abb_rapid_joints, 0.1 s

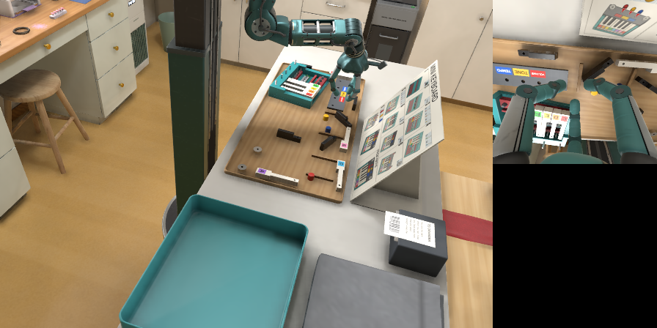R joints -10 -8 103 31 -68 127, 366 103 871, 0 0 -100, -53 -85 0, 34, tips 0 -25 152, 22 13 153, -22 13 152. Torso joints 827. Base. Camera 195 -1152 1575, -8 75 -65, 98 17 7
MoveAbsJ [-9.9,-8.4,102.7,30.9,-67.9,127.1], vmax, fine, tool0;
g_MoveTo 33.8;
Set_thumb [0.0,-25.0,152.4];
Set_index [22.0,12.7,152.7];
Set_middle [-21.9,12.7,152.5];
Set_torso [826.7];
Set_base [0.0,0.0,0.0];

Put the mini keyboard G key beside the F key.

MoveAbsJ [-10.0,-8.6,102.8,30.9,-67.8,127.1], vmax, fine, tool0;
g_MoveTo 33.7;
Set_index [22.4,12.9,153.4];
Set_middle [-21.4,13.0,152.4];
Set_base [-0.3,0.0,0.0];
